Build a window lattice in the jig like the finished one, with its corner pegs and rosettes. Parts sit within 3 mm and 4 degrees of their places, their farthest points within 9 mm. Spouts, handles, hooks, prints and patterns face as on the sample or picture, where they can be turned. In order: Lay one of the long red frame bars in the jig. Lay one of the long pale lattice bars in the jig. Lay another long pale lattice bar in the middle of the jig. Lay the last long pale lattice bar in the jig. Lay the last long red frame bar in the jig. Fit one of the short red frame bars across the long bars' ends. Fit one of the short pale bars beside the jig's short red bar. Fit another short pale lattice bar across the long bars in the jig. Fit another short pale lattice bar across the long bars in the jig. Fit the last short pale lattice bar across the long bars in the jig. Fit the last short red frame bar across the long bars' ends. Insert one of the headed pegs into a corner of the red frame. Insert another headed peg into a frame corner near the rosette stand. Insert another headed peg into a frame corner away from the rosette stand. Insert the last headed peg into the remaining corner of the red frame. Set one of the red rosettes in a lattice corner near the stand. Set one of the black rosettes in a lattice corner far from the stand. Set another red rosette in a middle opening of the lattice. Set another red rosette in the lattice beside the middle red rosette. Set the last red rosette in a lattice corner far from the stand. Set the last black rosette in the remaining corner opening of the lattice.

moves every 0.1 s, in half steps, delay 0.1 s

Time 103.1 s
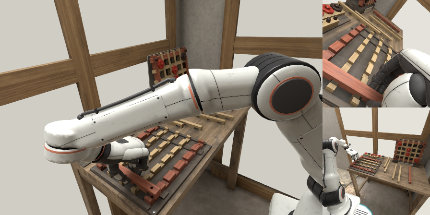C526 R467620361504600508562491578020t520545676i533586678m508586677r485561579l469560572e548533324

R503504499
hold
hold
R502498501
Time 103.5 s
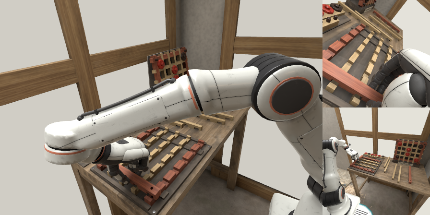C526 R467620361504600508562491578020t520545676i533586678m508586677r485561579l469560572e548533324

R502492501
R503492502
hold
R502498501
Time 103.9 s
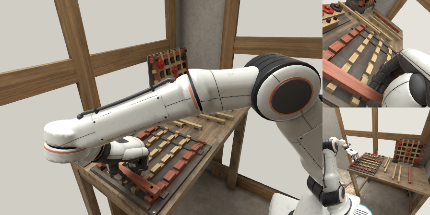C526 R467619361505600508562491578020t520545676i533586678m508586677r485561579l469560572e548533324

R502504501
R503506499
R503506499
hold
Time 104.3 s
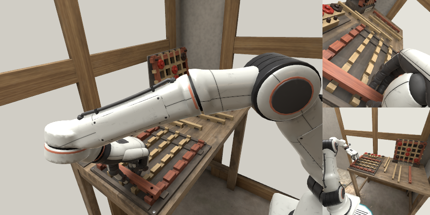C526 R467620361504600508562491578020t520545676i533586678m508586677r485561579l469560572e548533324

hold
R504500500
R504494500
R504492500
hold
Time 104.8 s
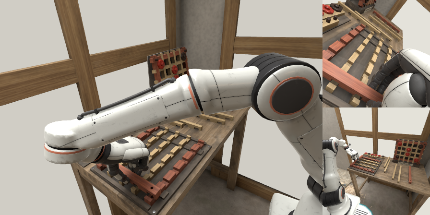C526 R467619361505600508562491578020t520545676i533586678m508586677r485561579l469560572e548533324

R503500499
R503504499
R502506501
R502506501
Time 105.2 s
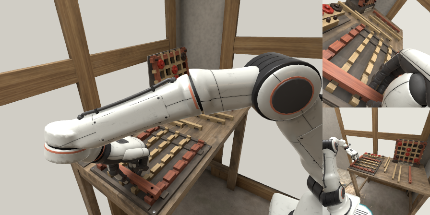C526 R467620361504600508562491578020t520545676i533586678m508586677r485561579l469560572e548533324

hold
hold
R504504500
hold
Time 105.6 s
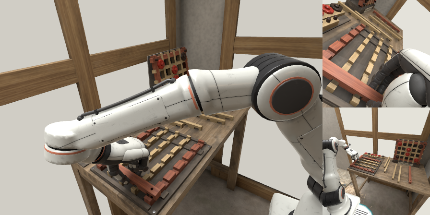C526 R467620361504600509562491578020t520545676i533586678m508586677r485561579l469560572e548533324

hold
R504500500
R506496499
hold
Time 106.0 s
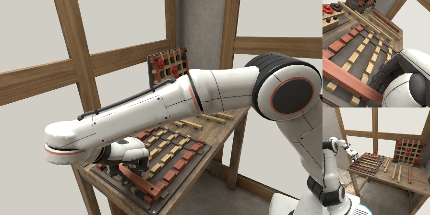C526 R467620361504600508562491578020t520545676i533586678m508586677r485561579l469560572e548533324

R504496500
R504500500
R503502499
R503504499
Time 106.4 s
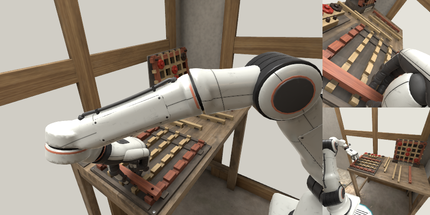C526 R467620361504600508562491578020t520545676i533586678m508586677r485561579l469560572e548533324

hold
R501500503
R497498505
hold
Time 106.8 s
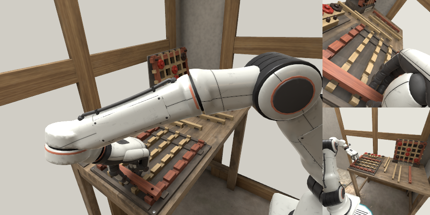C526 R467620361504600508562491578020t520545676i533586678m508586677r485561579l469560572e548533324

hold
R502502501
R502504501
hold
